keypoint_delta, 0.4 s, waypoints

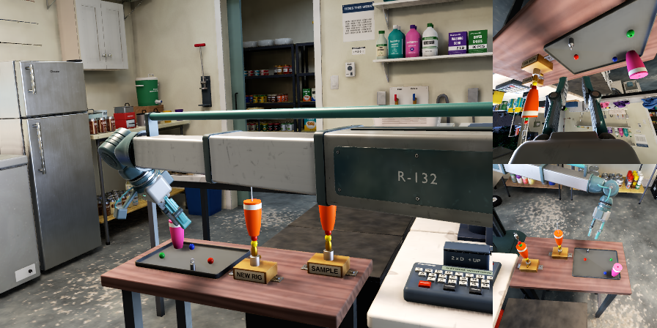R -174 312 1120, 46 82 34, -60 0 80, 26. Camera 1229, -1 16 99, 100 5 0

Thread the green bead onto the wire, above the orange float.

R421577599498500505496500503
